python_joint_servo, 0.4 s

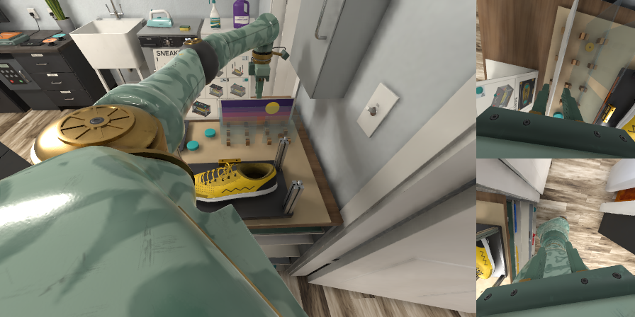R joints 120 37 -82 136 157 -111 147, 262 -121 1187, 0 0 -100, -17 -99 0, 38. L joints 87 55 -76 40 118 -111 -9, 525 584 1032, 0 0 -100, -51 -86 0, 26. Torso joints 379. Base. Head 57 49. Camera 94 65 1412, 35 55 -76, 84 -54 0
right.servo_j([2.095, 0.653, -1.430, 2.379, 2.739, -1.945, 2.558])
right.gripper.move(0.038)
left.servo_j([1.527, 0.957, -1.335, 0.705, 2.054, -1.946, -0.164])
left.gripper.move(0.026)
torso.move(0.379)
base.move(0.000, 0.000, 0.000)
head.move(0.999, 0.861)

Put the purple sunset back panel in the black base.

left.servo_j([1.462, 0.943, -1.324, 0.677, 2.019, -1.861, -0.221])
head.move(0.997, 0.861)
